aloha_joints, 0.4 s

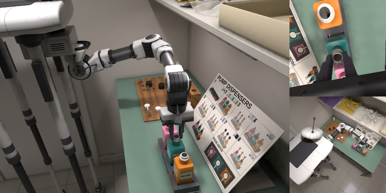R joints 4 103 92 92 77 88 -5, 591 -421 157, 0 0 -100, -100 1 0, 23. Torso joints 679. Base. Camera 406 -1012 703, 11 85 -52, 98 -17 -6
[0.069, 1.793, 1.605, 1.600, 1.350, 1.532, -0.081, 0.21, 0.679, 0.000, 0.000, 0.000]

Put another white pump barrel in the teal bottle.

[0.069, 1.787, 1.613, 1.603, 1.359, 1.523, -0.083, 0.31, 0.679, 0.000, 0.000, 0.000]
